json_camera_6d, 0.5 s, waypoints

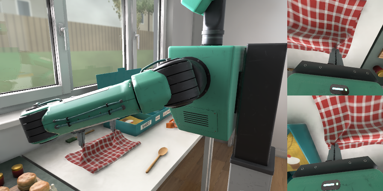R -183 197 1162, 1 97 24, -57 21 -80, 2. L -314 241 983, 0 97 23, -57 19 -80, 2. Base. Camera 543, 0 -97 -24
{"right": {"position": [-0.183, 0.197, 1.162], "rotation": [0.825, 0.125, -0.551, -0.565, 0.205, -0.799], "gripper": 0.002}, "left": {"position": [-0.314, 0.241, 0.983], "rotation": [0.819, 0.130, -0.559, -0.574, 0.191, -0.796], "gripper": 0.002}, "base": [0.000, 0.000, 0.000]}

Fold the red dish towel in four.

{"right": {"position": [-0.201, 0.222, 1.181], "rotation": [0.825, 0.129, -0.550, -0.564, 0.205, -0.800], "gripper": 0.002}, "left": {"position": [-0.332, 0.267, 1.003], "rotation": [0.819, 0.134, -0.559, -0.574, 0.192, -0.796], "gripper": 0.001}, "base": [0.000, 0.000, 0.000]}
